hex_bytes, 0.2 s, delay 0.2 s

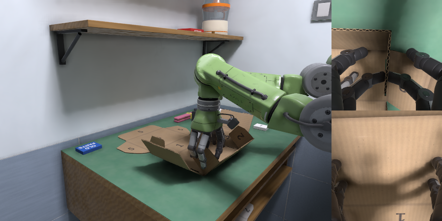R 161 351 784, -1 100 1, -67 0 -75, 126, tips 18 -74 147, 18 74 146, -18 74 147, -18 -74 147. L 119 308 625, 1 100 0, -66 1 -75, 55, tips 19 36 146, 18 -35 146, -18 -7 138, -18 7 138. Base. Camera 366, 0 26 97, 100 -1 0

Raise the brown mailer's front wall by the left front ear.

7FD8017F380080080011C8008008008008008008008008008008008007737FE89F800800800904800800800800800800800800800800800800800800800
